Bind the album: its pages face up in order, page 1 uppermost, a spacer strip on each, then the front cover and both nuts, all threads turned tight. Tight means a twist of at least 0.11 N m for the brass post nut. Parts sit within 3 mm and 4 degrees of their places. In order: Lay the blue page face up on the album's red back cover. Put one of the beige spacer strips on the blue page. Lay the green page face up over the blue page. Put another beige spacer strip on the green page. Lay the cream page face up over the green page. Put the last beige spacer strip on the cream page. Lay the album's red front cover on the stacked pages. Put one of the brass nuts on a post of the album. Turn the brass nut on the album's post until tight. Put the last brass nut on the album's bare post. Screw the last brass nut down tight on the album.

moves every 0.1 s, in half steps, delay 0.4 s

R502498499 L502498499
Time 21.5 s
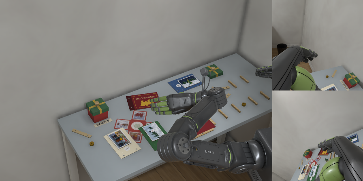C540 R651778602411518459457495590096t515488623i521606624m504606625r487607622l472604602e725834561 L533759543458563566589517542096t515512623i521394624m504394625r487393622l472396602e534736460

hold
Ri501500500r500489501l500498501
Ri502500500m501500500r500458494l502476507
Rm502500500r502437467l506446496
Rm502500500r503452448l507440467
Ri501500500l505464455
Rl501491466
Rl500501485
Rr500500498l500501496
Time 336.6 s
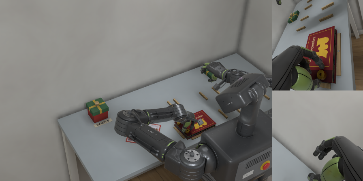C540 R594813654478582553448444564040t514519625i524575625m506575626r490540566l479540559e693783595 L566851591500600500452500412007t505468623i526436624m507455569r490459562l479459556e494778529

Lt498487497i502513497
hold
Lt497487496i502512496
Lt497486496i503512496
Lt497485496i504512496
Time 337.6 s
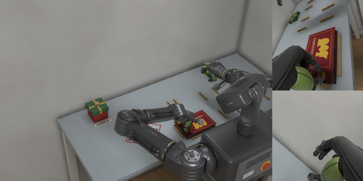C540 R594813654478582553448444564040t514519625i524575625m506575626r490540566l479540559e693783595 L566850591500600501452501412000t511462622i520443623m507455569r490459562l479459556e494778529

Lt494505501i505495501
Lt494507501i506494501
Lt497510501i502494500
Lt506510500i495493500
Lt512508500i488493500
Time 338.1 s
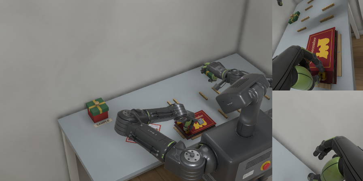C540 R594813654478582553448444564040t514519625i524575625m506575626r490540566l479540559e693783595 L566850591500600501452501413000t505458622i526445623m507455569r490459562l479459556e494778529

Lt514505500i487495500
Lt509500500i491501500
Lt504493499i497508499
Lt501486497i501514497
Lt501485496i502514496
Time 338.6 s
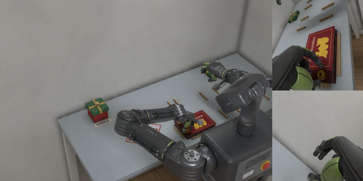C540 R594813654478582553448444564040t514519625i524575625m506575626r490540566l479540559e693783595 L566851591500600500452500412011t510471623i521433624m507455569r490459562l479459556e494778529

Lt498487496
Lt498487496i503512496
Lt497486496
Li504512496
Lt498487497i503509498
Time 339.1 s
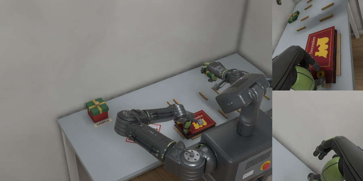C540 R594813654478582553448444564040t514519625i524575625m506575626r490540566l479540559e693783595 L566851591500600500452500412006t515468623i516438624m507455569r490459562l479459556e494778529

Lt498489498i503509498
Lt499489498i503510497
Lt500488498
Li500510497
L499506496t495504501i504496501
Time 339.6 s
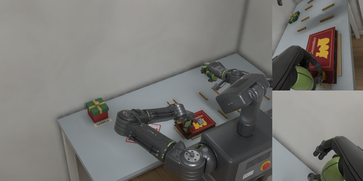C540 R594813654478582553448444564040t514519625i524575625m506575626r490540566l479540559e693783595 L566850591500600501452501412000t510462622i521443623m507455569r490459562l479459556e494778529

Lt494507501i506494501
Lt495509501i504492501
Lt501512501i498492500
Lt510510500i490492500
Lt514507500i486494500
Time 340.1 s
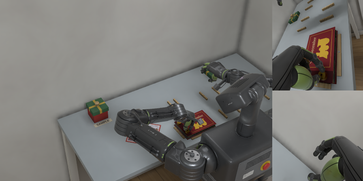C540 R594813654478582553448444564040t514519625i524575625m506575626r490540566l479540559e693783595 L566850591500600501452501413000t505457622i527445623m507455569r490459562l479459556e494778529

Lt512502500i490498500
Lt506495499i495505499
Lt502488498i500512498
Lt501485496i502515497
Lt498486497i502513497
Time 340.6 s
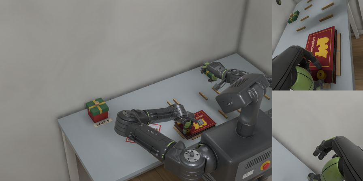C540 R594813654478582553448444564040t514519625i524575625m506575626r490540566l479540559e693783595 L566851591500600501452500412012t513472623i518433624m507455569r490459562l479459556e494778529

Lt498487496
Lt498486496i503513496
Lt498486496i504513496
Lt498486496i504511496
Lt498489498i503509497
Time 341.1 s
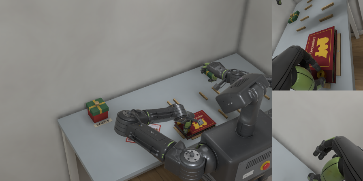C540 R594813654478582553448444564040t514519625i524575625m506575626r490540566l479540559e693783595 L566851591500600501452500413006t514468623i516438624m507455569r490459562l479459556e493778529

Lt499489498i503509497
Lt500489498i502510497
Lt502490498i500510497
Lt496504501i503497501
Lt494507501i505494501
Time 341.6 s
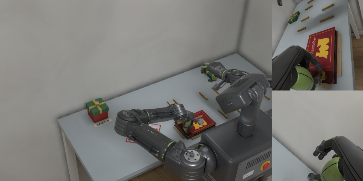C540 R594813654478582553448444564040t514519625i524575625m506575626r490540566l479540559e693783595 L566850591500600501452501412000t508460622i523444623m507455569r490459562l479459556e493778529

Lt494508501i505493501
Lt500509501i501493501
Lt507509500i493493500
Lt513508500i488493500
Lt513505500i488496500
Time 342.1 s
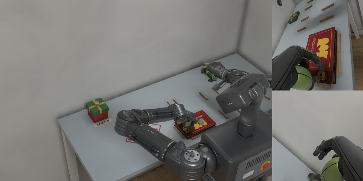C540 R594813654478582553448444564040t514519625i524575625m506575626r490540566l479540559e693783595 L566851591500600500452500412000t501462623i529441624m507455569r490459562l479459556e494778529

Lt508499500i493502500
Lt504491498i498509498
Lt501485497i501515497
Lt498486497i502514497
Li502513496
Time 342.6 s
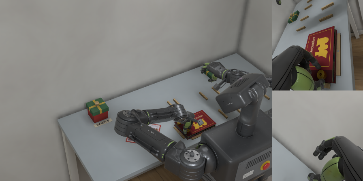C540 R594813654478582553448444564040t514519625i524575625m506575626r490540566l479540559e693783595 L566851591500600501452500412012t516472623i516433624m507455569r490459562l479459556e494778529

Lt498486496i503512496
Li504512496
Lt499489497i504508497
Lt499490498i503509497
Lt500489498i503509497
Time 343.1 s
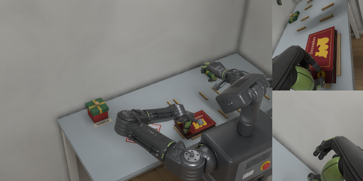C540 R594813654478582553448444564040t514519625i524575625m506575626r490540566l479540559e693783595 L566851591500600501452500412004t513467623i516440624m507455569r490459562l479459556e493778529

Lt501489498i502509497
Lt502490498i501509497
Lt496504501i503498501
Lt495507501i505495501
Lt494509502i506494502
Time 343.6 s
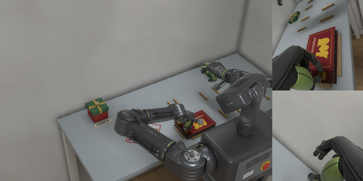C540 R594813654478582553448444564040t514519625i524575625m506575626r490540566l479540559e693783595 L566851591500600501452501412000t508459622i523444623m507455569r490459562l479459556e493778529

L499504496t497508501i503493501
Lt504508500i495493500
Lt511507500i489493500
Lt514506500i486495500
Lt511501500i491499500
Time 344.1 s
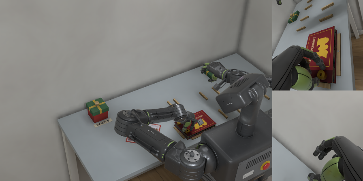C540 R594813654478582553448444564040t514519625i524575625m506575626r490540566l479540559e693783595 L566851591500600500452500412001t501464623i530441624m507455569r490459562l479459556e494778529

Lt506494499i497506499
Lt502487497i501513497
Lt501484496i502515496
Lt498486497
Lt497486496
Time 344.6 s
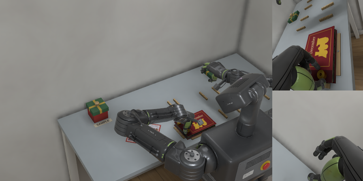C540 R594813654478582553448444564040t514519625i524575625m506575626r490540566l479540559e693783595 L566851591500600500452500412011t516471623i516435624m507455569r490459562l479459556e494778529

Li503512497
Lt498485496i504511497
Lt499487497i504508498
Lt499489498i504508497
Lt499489498i502509497
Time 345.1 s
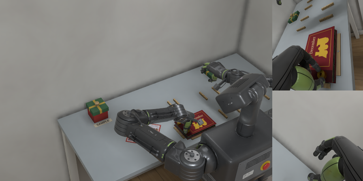C540 R594813653478582553448444564040t514519625i524575625m506575626r490540566l479540559e693783595 L566851591500600501452501412002t513466623i517443623m507455569r490459562l479459556e493778529

Lt500489498i501510497
hold
Lt495504501i504497501
Lt494507501i506494501
Lt495508501i505492501
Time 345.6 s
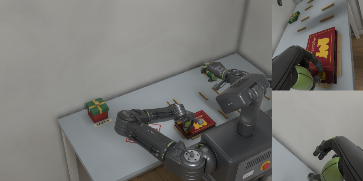C540 R594813654478582553448444564040t514519625i524575625m506575626r490540566l479540559e693783595 L566851591500600501452501413000t507459622i524445623m507455569r490459562l479459556e494778529

Lt500511501i499493500
Lt508509500i491492500
Lt514508500i487494500
Lt513504500i489497500
Lt507497499i494503499
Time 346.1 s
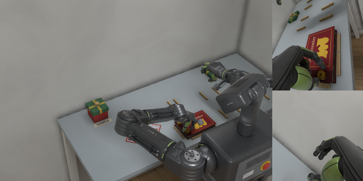C540 R594813654478582553448444564040t514519625i524575625m506575626r490540566l479540559e693783595 L566852591500600500452500413003t502465623i529439624m507455569r490459562l479459556e494778529

Lt502489498i499510498
Lt501485497i502515497
Lt498487497i502513497
hold
Lt498487496i503511496
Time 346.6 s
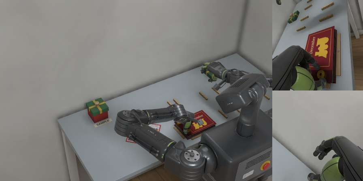C540 R594813654478582553448444564040t514519625i524575625m506575626r490540566l479540559e693783595 L566851591500600500452500412008t516469623i515437623m507455569r490459562l479459556e494778529

Lt498487496
Lt498490497i504508497
Lt498490498
Lt498489498i503509497
Lt499489498i502510497
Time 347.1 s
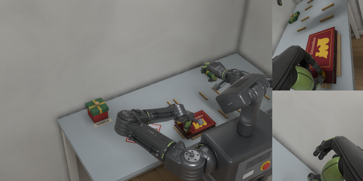C540 R594813654478582553448444564040t514519625i524575625m506575626r490540566l479540559e693783595 L566851591500600501452501412000t513462622i518443623m507455569r490459562l479459556e494778529

Lt500489498
L499506498t495503501i503499501
Lt494506501i505496501
Lt494508501i506494501
Lt497510501i501494501
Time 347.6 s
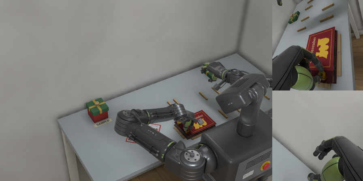C540 R594813654478582553448444564040t514519625i524575625m506575626r490540566l479540559e693783595 L566851591500600501452501412000t507458622i525445623m507455569r490459562l479459556e494778529

Lt505509500i494493500
Lt512508500i488493500
Lt514505500i487495500
Lt510500500i492500500
Lt505492499i498508499
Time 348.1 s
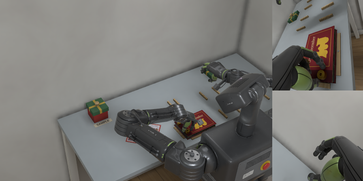C540 R594813654478582553448444564040t514519625i524575625m506575626r490540566l479540559e693783595 L566852591500600500452500412004t502466623i529438624m507455569r490459562l479459556e494778529

Lt501486497i501514497
Lt501485496i502514496
Lt498487496
Lt497487496
Lt497486496i503512496
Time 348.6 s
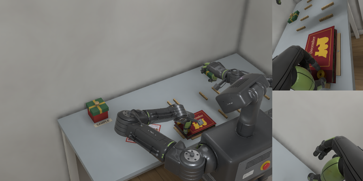C540 R594813654478582553448444564040t514519625i524575625m506575626r490540566l479540559e693783595 L566852591500600500452500412008t517469623i516437624m507455569r490459562l479459556e494779529

Lt497485496i504513496
Lt498484496i505513496
Lt499484496
Lt500488498i502510497
Lt501489498
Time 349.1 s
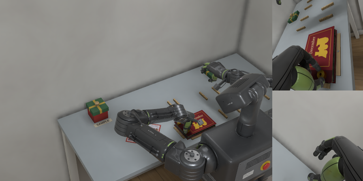C540 R594813654478582553448444564040t514519625i524575625m506575626r490540566l479540559e693783595 L566851591500600501452500412005t512467623i518439624m507455569r490459562l479459556e494778529

Li500510497
Lt495505501i504496501
Lt493508501i505494501
Lt495509501i504492501
Lt502510501i498492501
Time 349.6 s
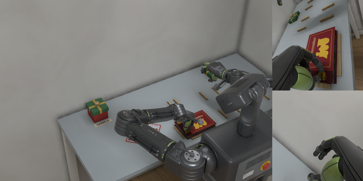C540 R594813654478582553448444564040t514519625i524575625m506575626r490540566l479540559e693783595 L566851591500600501452501412000t506457622i525446623m507455569r490459562l479459556e494778529

Lt510508500i491492500
Lt514507500i487494500
Lt511503500i489499500
Lt506496499i495505499
Lt502488498i500512498
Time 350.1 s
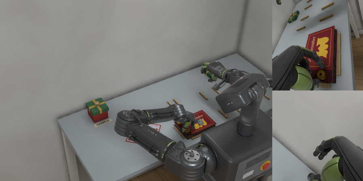C540 R594813654478582553448444564040t514519625i524575625m506575626r490540566l479540559e693783595 L566852591500600500452500412008t506469623i525435624m507455569r490459562l479459556e494779529

Lt501485497i502515497
Lt498486497i502513497
hold
Lt498486496i503512496
Lt498486496i504512496
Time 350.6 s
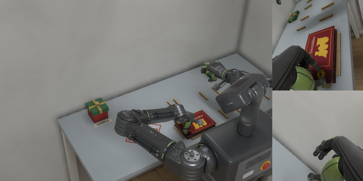C540 R594813654478582553448444564040t514519625i524575625m506575626r490540566l479540559e693783595 L566851591500600501452500412007t516469623i516438624m507455569r490459562l479459556e494778529

Lt499486496i504511496
Lt499490498i503509497
Lt499489498i502509497
Lt500489498i501510497
Lt502490498
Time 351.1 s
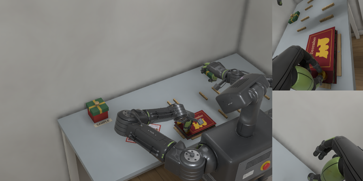C540 R594813654478582553448444564040t514519625i524575625m506575626r490540566l479540559e693783595 L566851591500600501452501412000t512462622i519443623m507455569r490459562l479459556e494778529

Lt496504501i504497501
Lt494507501i506494501
Lt494508501i506493501
Lt499509501i501492501
Lt507509500i493493500
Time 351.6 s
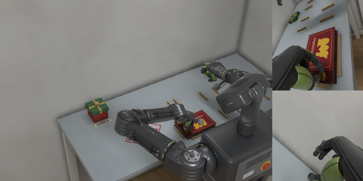C540 R594813654478582553448444564040t514519625i524575625m506575626r490540566l479540559e693783595 L566851591500600501452501413000t506457622i525446623m507455569r490459562l479459556e494778529

Lt513508500i487493500
Lt514505500i488496500
Lt508498500i493502500
Lt504491498i499509498
Lt501485497i501515497
